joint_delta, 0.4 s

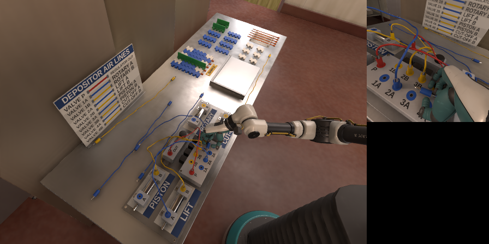R joints 1 39 99 41 -54 34, 485 -391 886, 14 39 -91, 94 -35 -1, 12, tips 18 28 106, 18 66 107, 6 44 74, -10 40 66, -21 39 59. Torso joints 411. Base. Camera 649 57 1688, -5 -58 -81, -100 0 7

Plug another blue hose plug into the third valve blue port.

R498495495498505496501t500500500i500500500m500500500r500500500l500500500 B500500500
